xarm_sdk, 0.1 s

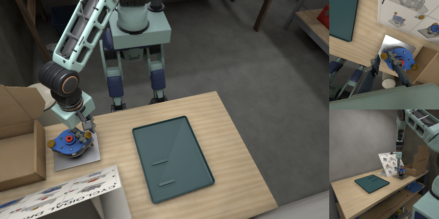R 515 -259 116, 0 1 -100, 63 -77 0, 31. Base. Camera 905 -142 806, -51 21 -83, 27 96 8
arm.set_servo_cartesian([515.3, -258.6, 116.2, -179.8, -0.2, 39.2])
arm.set_gripper_position(194)
base.move(0.0, 0.0, 0.0)

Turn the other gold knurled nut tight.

arm.set_servo_cartesian([516.0, -259.2, 116.9, -179.8, -0.2, 64.9])
base.move(0.0, -0.1, 0.0)
